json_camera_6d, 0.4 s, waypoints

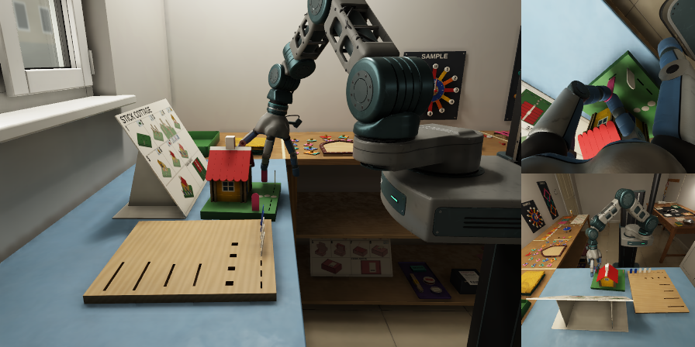R 13 -27 1125, -21 93 31, -11 29 -95, 0, tips 0 -7 156, 98 0 156, 0 8 157, -98 0 156. Base. Camera 382, -1 -96 -29
{"arm": {"position": [0.013, -0.027, 1.125], "rotation": [0.972, 0.232, -0.044, -0.112, 0.289, -0.951], "gripper": 0.000, "thumb": [0.000, -0.007, 0.156], "index": [0.098, 0.000, 0.156], "middle": [0.000, 0.008, 0.157], "ring": [-0.098, 0.000, 0.156]}, "base": [0.000, 0.000, 0.000]}

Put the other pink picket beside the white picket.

{"arm": {"position": [0.014, -0.018, 1.128], "rotation": [0.972, 0.232, -0.047, -0.112, 0.277, -0.954], "gripper": 0.001, "thumb": [0.000, 0.005, 0.149], "index": [0.097, 0.000, 0.156], "middle": [0.000, -0.012, 0.144], "ring": [-0.097, 0.000, 0.156]}, "base": [0.000, 0.000, 0.000]}
